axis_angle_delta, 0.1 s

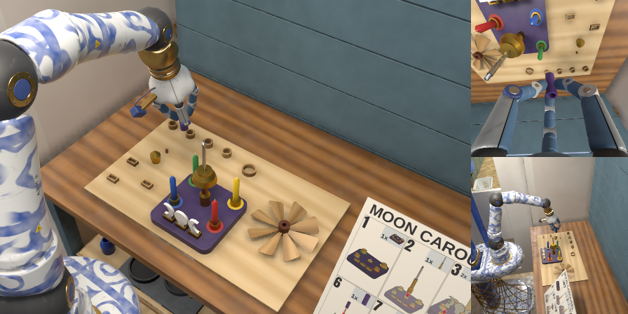R 517 94 230, 27 0 -96, 56 82 15, 13, tips 0 -13 146, 14 8 146, -12 8 146. Camera -69 -437 921, 58 39 -72, 58 -81 3

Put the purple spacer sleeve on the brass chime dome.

position: -1.8 -4.1 2.9; rotation: 0.01 0.80 0.60 1.3; gripper: 0.0; thumb: 0.0 0.9 -0.4; index: -1.0 -0.7 -0.6; middle: 1.0 -0.4 -0.5
